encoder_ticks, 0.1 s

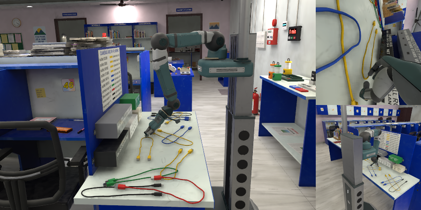R joints -25 83 115 -68 -50, 451 163 11, 52 -27 -81, 46 89 0, 10, tips 17 29 106, 18 64 108, 6 44 74. Torso joints 849. Base. Camera 284 1566 546, 7 -97 -24, -100 -7 -3
1766,2992,3359,1276,1475,10,17,29,106,18,64,108,6,44,74,849,0,0,2048

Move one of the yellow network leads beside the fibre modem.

1765,3015,3337,1274,1475,8,17,31,106,17,63,108,6,43,74,849,0,0,2048
